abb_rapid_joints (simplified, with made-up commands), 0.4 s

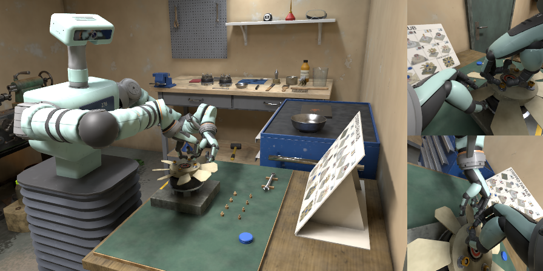R joints 96 40 -79 118 81 -84 99, 432 36 140, 0 -1 -100, 86 51 -1, 2, tips 15 29 90, 15 49 92, 5 37 53. L joints 38 42 -23 115 92 -78 63, 463 75 120, -26 -59 -76, -92 40 0, 20, tips 13 -16 105, 12 -61 106, 5 -36 62. Torso joints 246. Base. Camera 885 -912 583, -37 87 -32, 93 37 -4
T_ROB_R: MoveAbsJ [95.9,39.6,-79.1,117.6,80.6,-84.2,99.4], v10, fine, tool0;
T_ROB_R: g_MoveTo 2.0;
T_ROB_R: Set_thumb [15.3,28.6,90.1];
T_ROB_R: Set_index [15.3,49.3,92.3];
T_ROB_R: Set_middle [5.4,37.1,53.3];
T_ROB_L: MoveAbsJ [38.2,41.8,-22.7,114.5,91.9,-78.0,62.5], v10, fine, tool0;
T_ROB_L: g_MoveTo 20.2;
T_ROB_L: Set_thumb [13.1,-16.1,104.8];
T_ROB_L: Set_index [12.5,-61.4,105.8];
T_ROB_L: Set_middle [5.4,-36.4,61.6];
Set_torso [245.9];
Set_base [0.0,0.0,0.0];

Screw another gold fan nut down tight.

T_ROB_R: MoveAbsJ [86.4,42.9,-69.6,106.4,105.0,-63.6,17.4], v150, fine, tool0;
T_ROB_R: g_MoveTo 4.7;
T_ROB_R: Set_thumb [15.2,26.2,90.1];
T_ROB_R: Set_index [14.3,51.4,92.6];
T_ROB_R: Set_middle [5.4,37.2,53.3];
T_ROB_L: MoveAbsJ [38.4,41.9,-22.7,114.6,92.1,-78.2,62.6], v10, fine, tool0;
T_ROB_L: g_MoveTo 17.4;
T_ROB_L: Set_thumb [12.8,-17.5,104.7];
T_ROB_L: Set_index [12.8,-58.0,104.8];
T_ROB_L: Set_middle [5.3,-36.5,61.1];
Set_torso [244.9];
